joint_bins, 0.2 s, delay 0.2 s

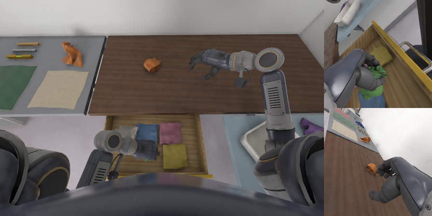R joints 63 43 -60 104 81 -73 -38, 482 -152 982, 21 33 -92, 49 78 39, 50, tips 15 14 124, 21 79 125, 4 80 125, -13 80 122, -28 82 109. L joints -9 -34 -5 126 33 -87 -81, 169 62 778, -1 1 -100, 7 100 1, 17, tips 16 -30 124, 21 -62 125, 4 -62 126, -13 -57 122, -27 -58 109. Torso joints 572. Base. Head 0 63. Camera 95 -1 1413, 45 0 -89, 0 -100 0

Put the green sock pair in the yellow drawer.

128 128 128 128 128 128 128 133 128 128 128 128 128 128 128 128 128 128 128 128 128 128 128 128 128 128 121 129 134 124 40 128 128 128 128 128 128 128 128 128 128 128 128 128 128 128 128 128 128 128 128 128
